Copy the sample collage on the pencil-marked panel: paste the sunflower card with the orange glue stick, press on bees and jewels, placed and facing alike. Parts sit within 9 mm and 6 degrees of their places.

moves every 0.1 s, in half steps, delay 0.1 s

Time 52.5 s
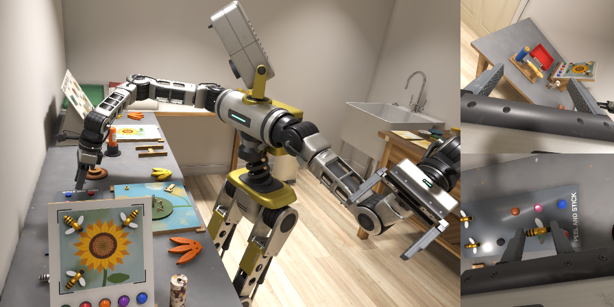C524 R393643495475596487458501591044e421576571 L571576370426551456434459563110e607608435

R512500609502490498500
R514500609502490498500
R514502609502488498500
R514502607502488498500e537500605
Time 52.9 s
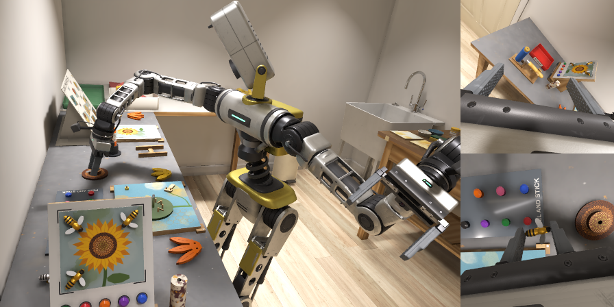C524 R395643518477597487452501588044e423576595 L571576370426551456434459563110e607608435

R514502607502488500500
R516502607500488500500
R514504607500488500500
R514504607500486500500
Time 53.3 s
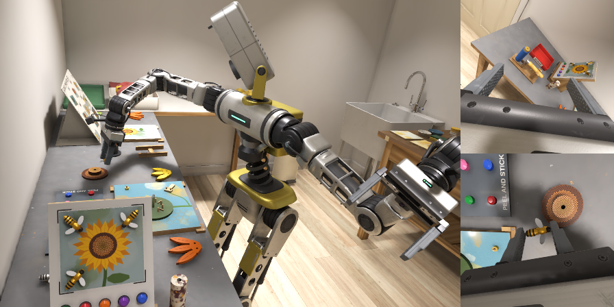C524 R398643541479597485444501583044e433578617 L571576370426551456434459563110e607608435

R512504607500486500500
R512504607500486500500
R512504607500486502500
R512502607500486502500
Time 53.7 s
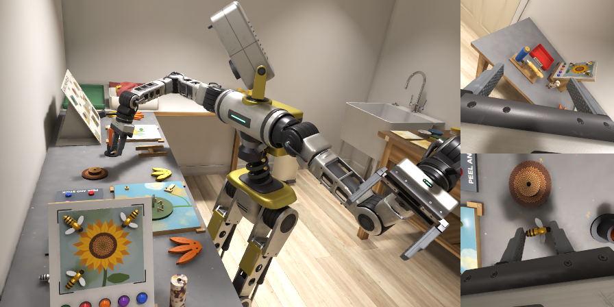C524 R401644565481596482435501576044e450583636 L571576370426551456434459563110e607608435

R512502607500486502500
R510504608500484502500
R510504608498484502500e581520527
R508502608498484502500e570518519
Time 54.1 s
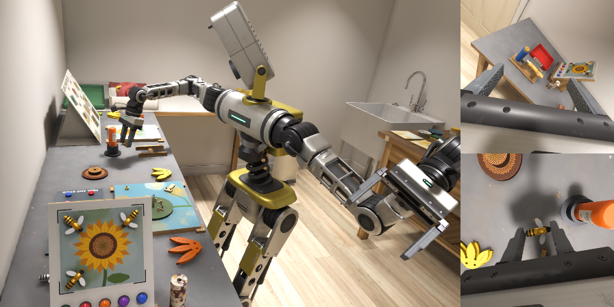C524 R404644588481596480427500569044e469587646 L571576370426551456434459563110e607608435

R505502606498484502500e562514513
R503502606498484502500e549510509
R504500608498484502500e537514504
R504500608498484502500
